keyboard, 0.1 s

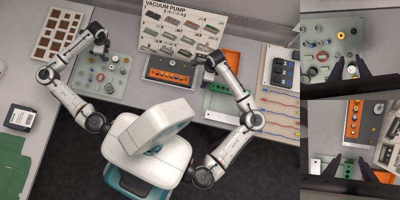R 272 1329 517, -1 100 0, 24 0 97, 62. L -250 1363 674, 0 100 0, 15 0 99, 40. Base. Camera 2267, 0 96 29, 100 1 0

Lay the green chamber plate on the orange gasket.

R> d22 f1 s5
